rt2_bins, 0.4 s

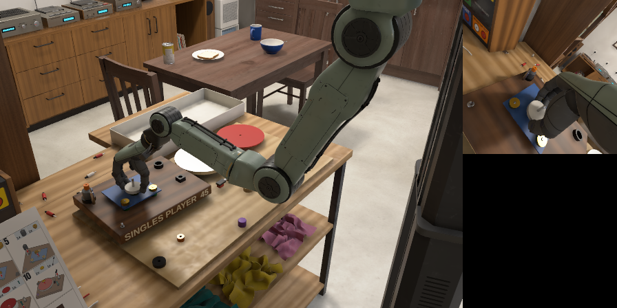R 690 -105 103, 0 0 -100, 100 -10 0, 44, tips 21 23 149, 30 87 150, 8 85 150, -13 52 67. Base. Camera 56 831 869, 28 -81 -52, -94 -33 0

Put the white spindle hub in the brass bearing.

0 128 128 129 128 128 128 154 127 113 131 129 137 130 128 136 130 128 128 128 128 128 128
